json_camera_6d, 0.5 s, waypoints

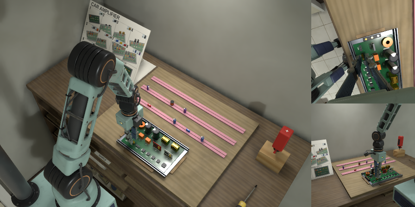R -99 143 1306, 0 64 77, 64 -59 49, 15. Base. Camera 1170, 0 -64 -77
{"arm": {"position": [-0.099, 0.143, 1.306], "rotation": [-0.766, -0.491, 0.416, 0.643, -0.589, 0.490], "gripper": 0.015}, "base": [0.000, 0.000, 0.000]}

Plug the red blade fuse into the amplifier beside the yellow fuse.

{"arm": {"position": [-0.069, 0.055, 1.341], "rotation": [-0.768, -0.492, 0.410, 0.640, -0.594, 0.487], "gripper": 0.023}, "base": [-0.001, 0.000, 0.000]}
